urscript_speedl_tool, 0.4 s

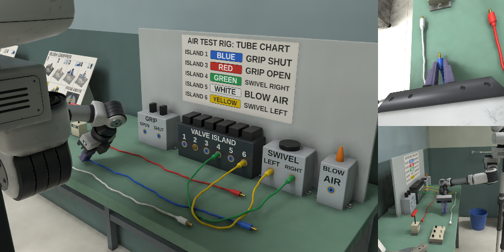R -348 495 1131, -54 76 35, 55 1 83, 13. Base. Camera 521, 0 33 95, 100 1 0

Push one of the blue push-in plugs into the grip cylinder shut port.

speedl(in_tool([0.000, 0.042, -0.079, -0.31, 0.01, 0.37]), a=5)
rq_move(255)
set_base([0.000, 0.000, 0.000])
